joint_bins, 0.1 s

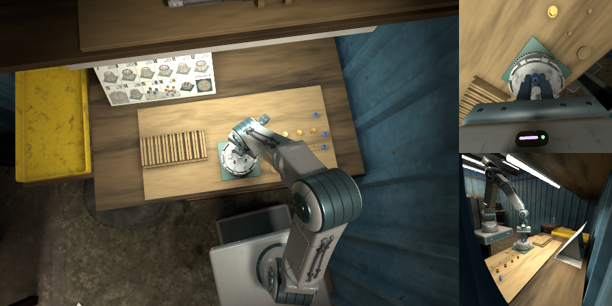R joints 18 28 25 122 -22 35 73, 479 20 104, 0 -1 -100, -77 -64 1, 16. Torso joints 564. Base. Camera 284 122 1128, 18 -5 -98, -23 -97 0

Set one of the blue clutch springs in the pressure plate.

128 128 128 128 128 128 128 28 128 128 128 128
